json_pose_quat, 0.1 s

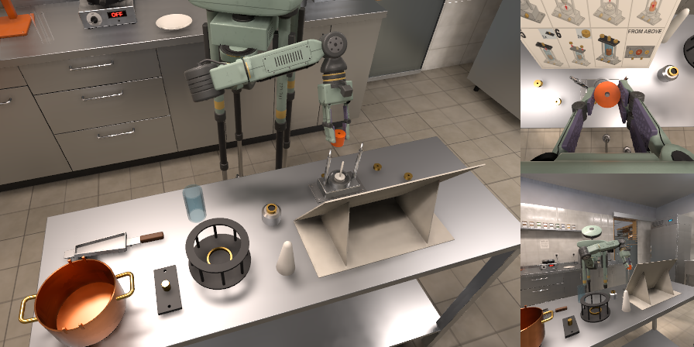R 530 386 202, 45 25 -86, 49 -87 1, 36. Base. Camera 1381 363 886, -68 -17 -72, -24 97 0
{"arm": {"position": [0.530, 0.386, 0.202], "rotation": [0.064, -0.932, -0.247, -0.256], "gripper": 0.036}, "base": [0.000, 0.000, 0.000]}

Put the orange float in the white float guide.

{"arm": {"position": [0.546, 0.410, 0.188], "rotation": [0.068, -0.932, -0.248, -0.257], "gripper": 0.028}}
